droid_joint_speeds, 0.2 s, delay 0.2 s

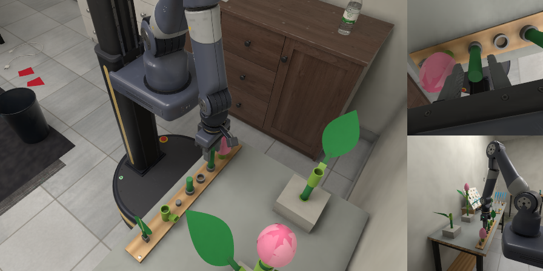R joints 22 41 121 0 18 -22, 332 -108 103, 0 0 -100, 0 -100 0, 40. Torso joints 544. Base. Camera 641 -575 850, -38 52 -77, 79 61 2

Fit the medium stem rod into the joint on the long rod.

[0.00, 0.01, -0.01, 0.00, 0.00, 0.01, 0.64, 0.000, 0.000, 0.000, 0.00]
